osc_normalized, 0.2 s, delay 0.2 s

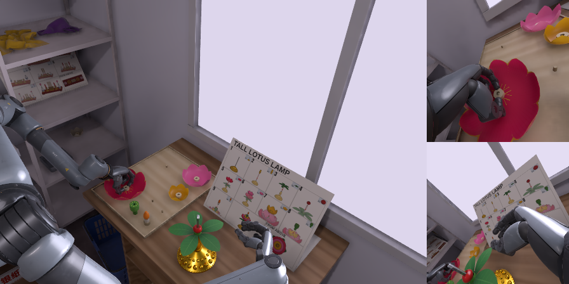R 603 -316 186, -10 96 -24, 99 10 0, 12, tips 17 32 123, 25 61 124, 6 61 124, -13 40 67. L 474 220 12, 7 -12 -99, -88 -48 -1, 9, tips 18 -28 107, 25 -62 108, 6 -44 72, -13 -40 64. Base. Camera 66 -761 1034, 53 60 -60, 77 -64 5

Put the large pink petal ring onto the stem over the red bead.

[0.000, 0.000, 0.000, 0.000, 0.000, 0.000, 0.75, 0.000, 0.000, 0.000, 0.000, 0.000, 0.000, 0.000, 0.000, 0.000, 0.000, 0.000, 0.000, 0.004, -0.003, 0.045, 0.000, 0.000, 0.000, 1.00, 0.002, 0.013, 0.004, 0.006, -0.011, 0.005, 0.000, 0.000, -0.010, 0.000, -0.001, -0.010, 0.000, 0.000, 0.000]
